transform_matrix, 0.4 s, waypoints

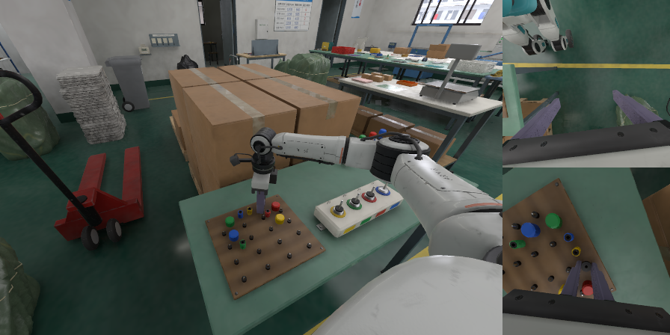R 507 -349 13, 0 0 -100, 71 -71 0, 24. L 417 342 281, 0 0 -100, 0 100 0, 128. Base. Camera 141 -50 528, 66 -46 -59, -58 -82 0
right matrix: 0.708 0.706 0.000 0.507 0.706 -0.708 0.003 -0.349 0.002 -0.002 -1.000 0.013; gripper: 0.024
left matrix: -1.000 -0.001 0.000 0.417 -0.001 1.000 -0.001 0.342 0.000 -0.001 -1.000 0.281; gripper: 0.128
base: 0.000 0.000 0.000

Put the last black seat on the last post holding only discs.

right matrix: 0.714 0.700 0.000 0.507 0.700 -0.714 0.003 -0.350 0.002 -0.002 -1.000 0.041; gripper: 0.018
